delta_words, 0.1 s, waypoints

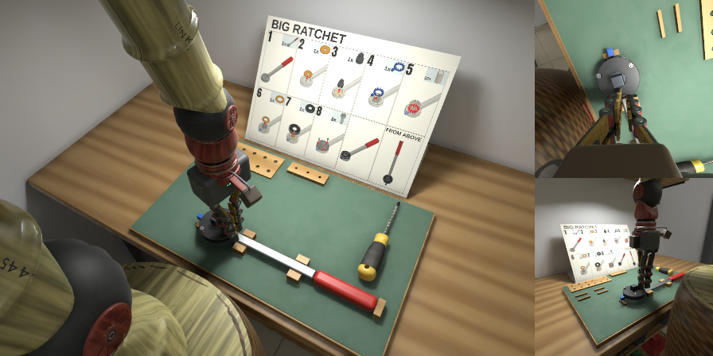R -102 589 398, 0 100 0, 72 0 70, 7. Camera 654, -4 75 66, 100 6 0

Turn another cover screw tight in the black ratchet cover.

R down 1 cw 2 open 7
